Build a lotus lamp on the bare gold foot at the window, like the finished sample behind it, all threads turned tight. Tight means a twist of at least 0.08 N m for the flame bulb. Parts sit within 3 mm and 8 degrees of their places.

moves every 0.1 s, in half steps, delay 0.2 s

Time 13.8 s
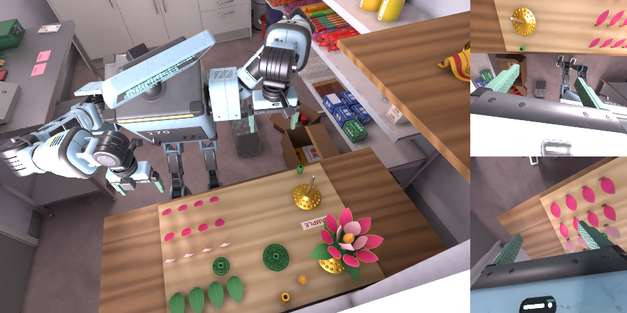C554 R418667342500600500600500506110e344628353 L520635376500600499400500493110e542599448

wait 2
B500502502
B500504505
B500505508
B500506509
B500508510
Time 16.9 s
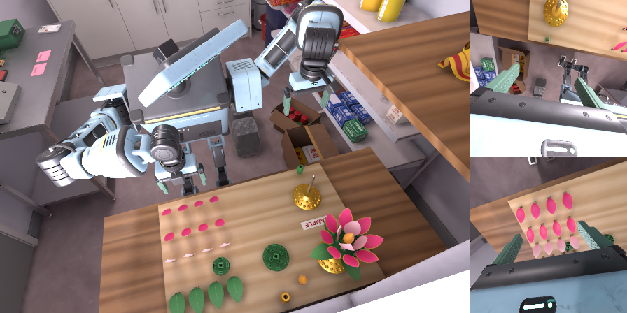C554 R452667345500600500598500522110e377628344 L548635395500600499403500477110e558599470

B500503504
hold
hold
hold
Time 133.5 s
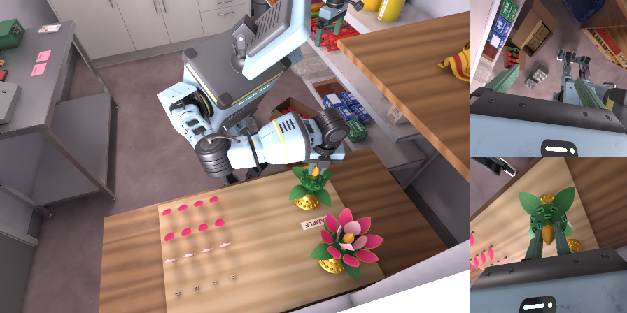C554 R556672358500600500596500473023e481630349 L583635493500600500425500434110e570609564

R503506500499608498500
R503506500499610498500
R503506500502608499500
R503506500502608499500e497484505
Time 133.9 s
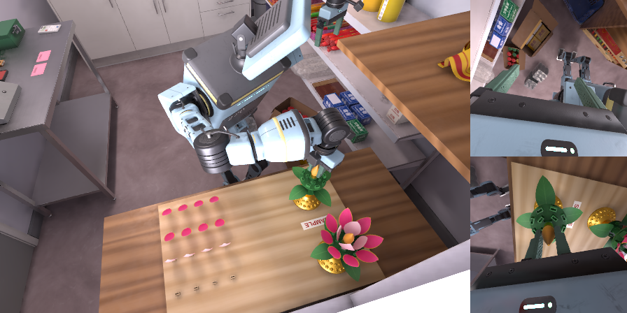C554 R555672358500600500545500411023e480627350 L583635493500600500425500434110e570609564

R503506500499610498500
R503506500499610498500
R502506499500608500500
R502506499500610500500
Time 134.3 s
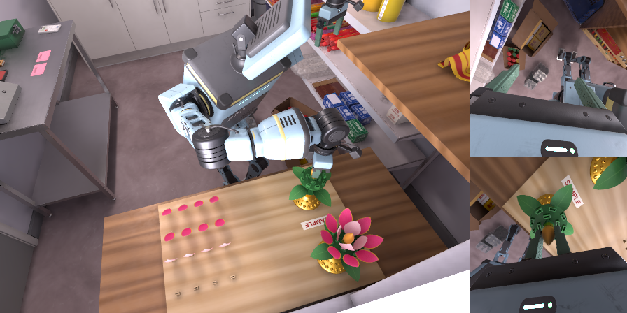C554 R555672358500600500464500407023e479623351 L583635493500600500425500434110e570609564

R502506499500610500500e500478510
R502508499500608500500
R502508499500610500500
R502508499500610500500
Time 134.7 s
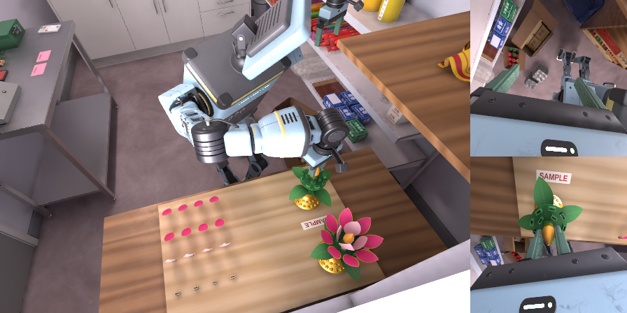C554 R556672358500600500407500463023e479619353 L584635493500600500425500434110e570609564

R502508499500610500500
R502508499500610500500e503478516
R502508499498610501500e502476519
R500508497498602501500e503480516
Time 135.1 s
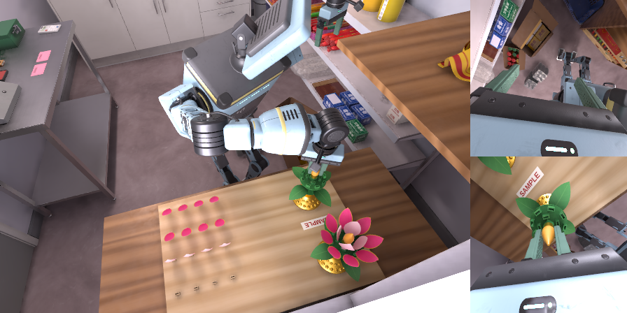C554 R556672358501600500411500545023e479615356 L584635493500600500425500434110e570609564

R500508497500564500500e502488509
hold
hold
hold
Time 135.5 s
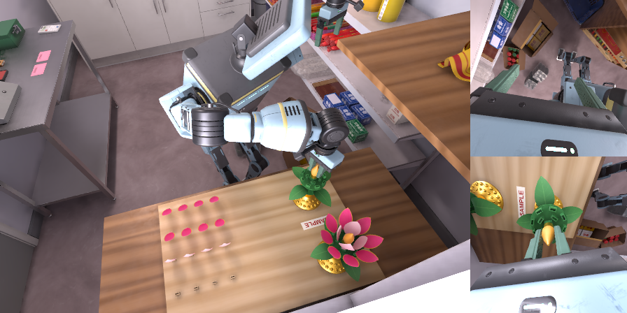C554 R556672358500600500442500582023e479612358 L584635493500600500425500434110e570609564

R502500499500500500500
hold
hold
hold
R500500500500500500500
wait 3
R500500500500500500510
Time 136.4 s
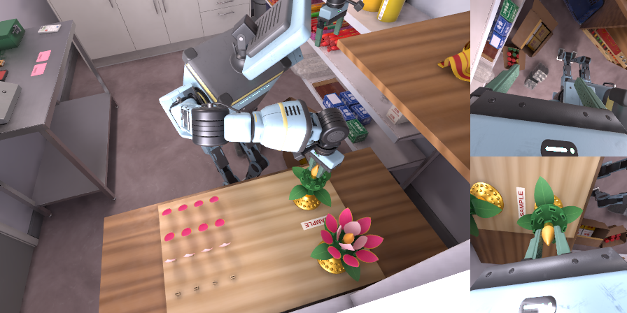C554 R556672358500600500443500582023e479611358 L584635493500600500425500434110e570609564

hold
hold
hold
R500500500500488500500
R500504500500448500500
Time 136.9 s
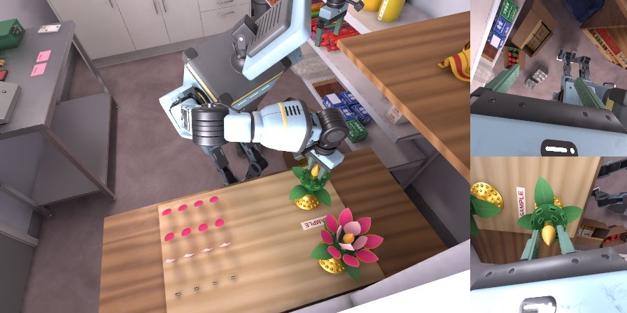C554 R556672358500600500443500582033e479611358 L584635493500600500425500434110e570609564

R500506500500410500500
R500504500500394500500
R499500498500392500500
R500498500500390500500
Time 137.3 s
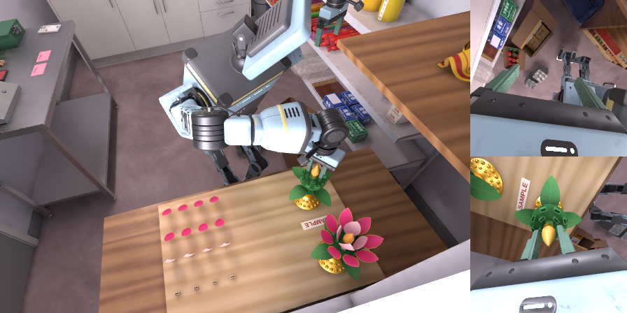C554 R556672358500600500412500547033e479615355 L584635493500600500425500434110e570609564

R500498500500390500500e504516492
R502500499500392500500
R500500500500392500500
R500500500500392500500
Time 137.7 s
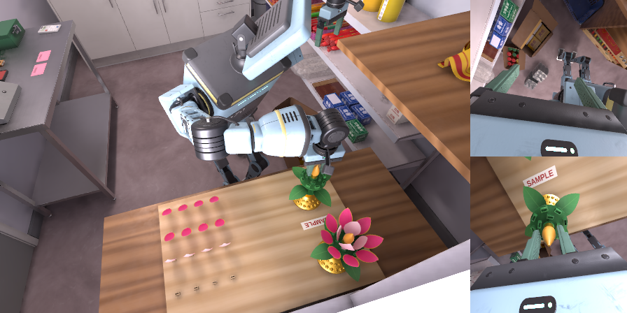C554 R556672358500600500406500466033e479620353 L584635493500600500425500434110e570609564

R500500500498392501500
R500500500498392501500e503512495
R500500500500390500500
R500500500500392500500
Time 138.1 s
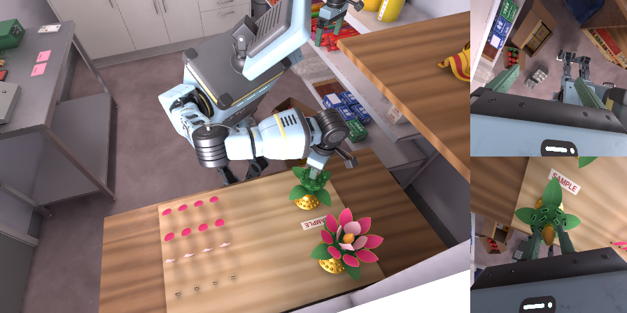C554 R556672358500600499460500408033e480624351 L584635493500600500425500434110e570609564

R500502500501392502500
R500500500501392502500
R500500500500392500500e502512496
R500500500500392500500
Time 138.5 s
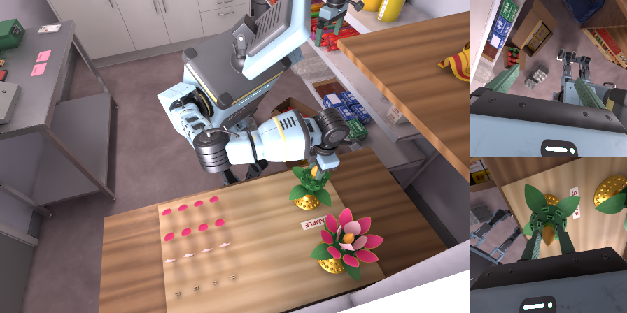C554 R556672358500600500541500409033e480628349 L584635493500600500425500434110e570609564

R500500500500390500500
R500500500500392500500
R500500500500392500500e503510497
R500500500500390500500
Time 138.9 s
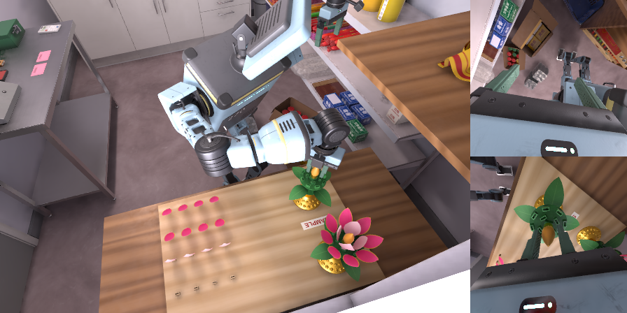C554 R556672358500600500595500469033e481631349 L584635493500600500425500434110e570609564

R500500500500392500500
R500500500500392500500
R500500500498402501500e506504501
R500500500498442501500
